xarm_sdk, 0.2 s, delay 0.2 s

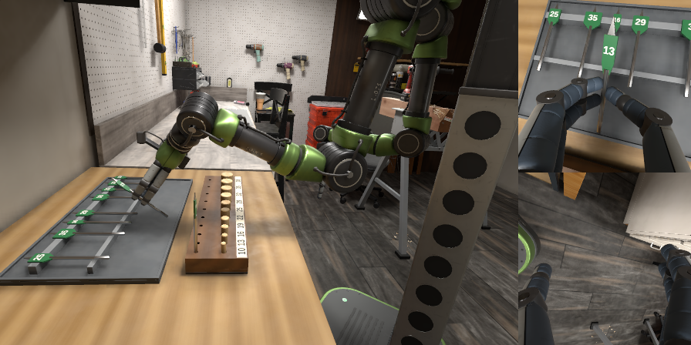R 416 -230 691, 37 -5 -93, 84 -41 36, 126, tips 0 -75 146, 12 74 147, -12 74 147. L 477 569 883, 28 51 -81, 73 -66 -17, 2, tips 0 9 145, 12 -10 146, -12 -11 146. Base. Camera -89 927 1177, 53 -78 -34, -81 -58 6
right.set_servo_cartesian([415.9, -229.5, 691.4, 158.8, -6.4, 66.6])
right.set_gripper_position(850)
right.move_thumb(0.0, -74.9, 145.6)
right.move_index(11.5, 73.7, 146.7)
right.move_middle(-11.5, 73.7, 146.7)
left.set_servo_cartesian([477.0, 569.5, 882.8, -168.5, -34.1, 41.1])
left.set_gripper_position(14)
left.move_thumb(0.0, 9.0, 145.1)
left.move_index(11.5, -9.9, 146.3)
left.move_middle(-11.5, -10.5, 146.3)
base.move(0.0, 0.0, 0.0)

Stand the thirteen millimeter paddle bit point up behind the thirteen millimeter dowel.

right.set_servo_cartesian([416.0, -229.7, 691.3, 158.8, -6.5, 66.6])
right.move_index(11.5, 73.6, 146.7)
right.move_middle(-11.5, 73.6, 146.7)
left.set_servo_cartesian([404.7, 565.1, 901.1, -171.0, -54.7, 43.2])
left.set_gripper_position(0)
left.move_thumb(0.0, -0.9, 140.9)
left.move_index(11.5, -1.2, 142.6)
left.move_middle(-11.5, -2.6, 143.3)
